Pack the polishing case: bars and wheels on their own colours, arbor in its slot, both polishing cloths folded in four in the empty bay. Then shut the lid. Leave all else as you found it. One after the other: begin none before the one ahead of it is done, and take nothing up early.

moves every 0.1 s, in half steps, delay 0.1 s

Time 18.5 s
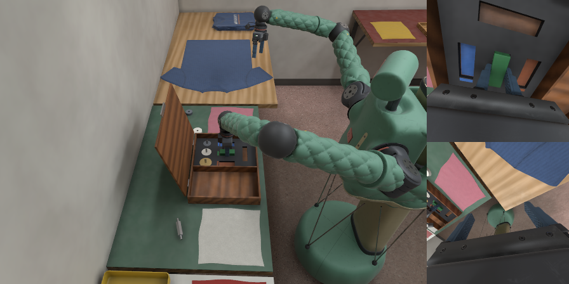C545 R557734659493597475544526586110e680718690 L509793524500600500495500400029e546672422

R461544502489516497500e441580508
R456544498489516497500e437580505
R453542495491514496500e433574501 Le493510513
R449540488490514494500e430572500
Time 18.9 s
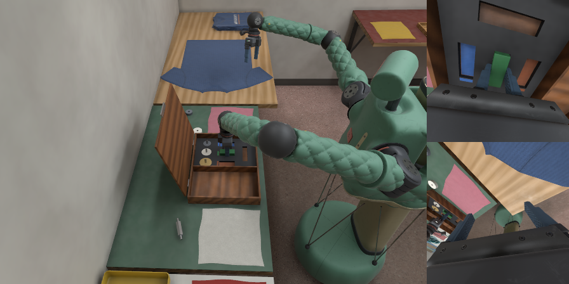C545 R548744660493594468555531578110e672731691 L509793524500600500495500400029e546672422

R441538481490514494500e419564496
R435538475492512493500e415558492 L501500497
R438532471495510494500e420548489
R437528465496510493500e417540487
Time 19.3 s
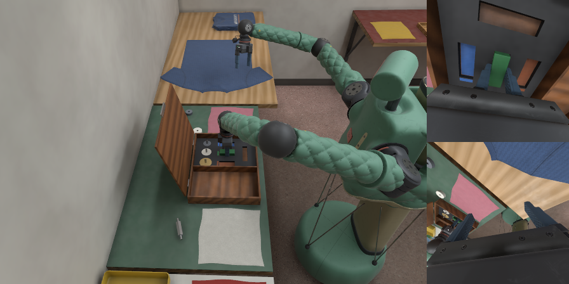C545 R534753656495592462564532570110e655744690 L509793524500600500495500400029e546671422

R435526461496510493500e418534484
R433522458498510492500e411528480
R429520453500510491500e409524477
R429516449501510493500e408514475
